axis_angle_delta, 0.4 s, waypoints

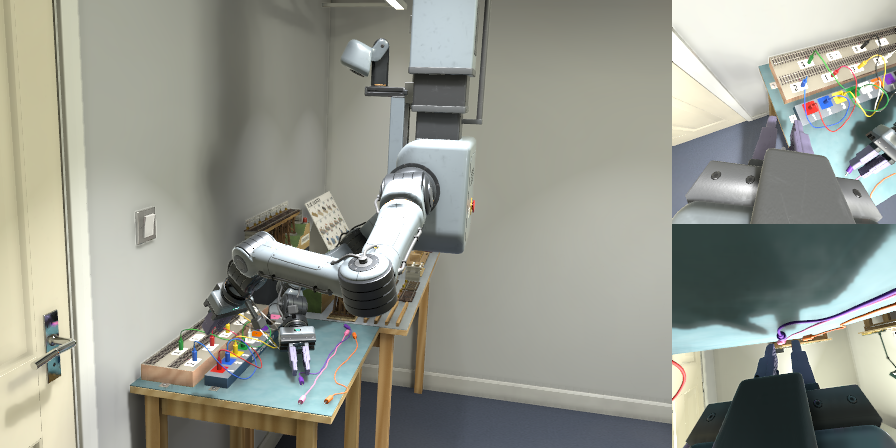R 305 156 33, -37 76 -53, -90 -44 0, 22. L 467 339 197, 56 -32 -77, -49 -87 0, 22. Base. Camera -160 1652 735, 24 -95 -20, -97 -25 3

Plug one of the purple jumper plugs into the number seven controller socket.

right position: -0.2 0.5 -1.6; rotation: -0.72 -0.24 -0.65 0.1
left position: 0.0 0.0 0.0
base: 0.0 0.0 0.0
